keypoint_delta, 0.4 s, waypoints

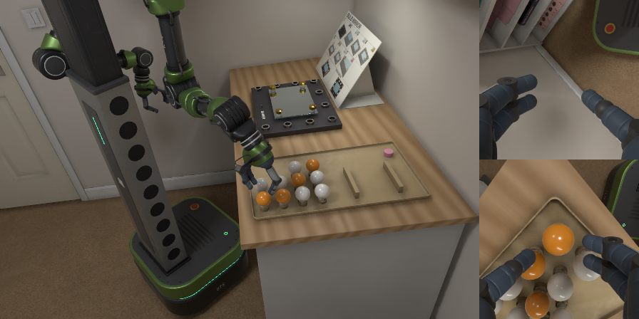R -22 698 777, 0 100 0, -80 0 59, 48, tips 0 -33 145, 12 32 146, -12 32 146. L -452 752 1447, 30 92 25, -70 39 -60, 46, tips 0 32 145, 12 -31 147, -12 -30 147. Base. Camera 1594, -7 61 79, 99 12 0

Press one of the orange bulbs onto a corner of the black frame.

R504534500t500500500i500500500m500500500 L500500500497502497503498503t500501500i500500500m500500500 B500500500
